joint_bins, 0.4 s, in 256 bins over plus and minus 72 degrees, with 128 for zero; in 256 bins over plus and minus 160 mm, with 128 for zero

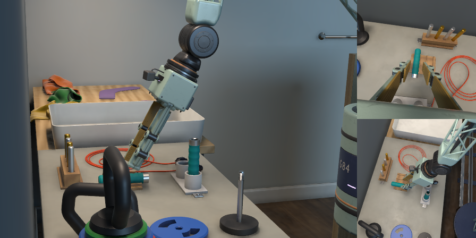R joints 5 39 133 -6 -20 2, 740 -49 82, 48 -1 -88, -2 -100 0, 45. Torso joints 152. Camera 999 1249 494, -27 -94 -23, -96 27 2

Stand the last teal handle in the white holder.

128 134 125 129 125 127 65 128
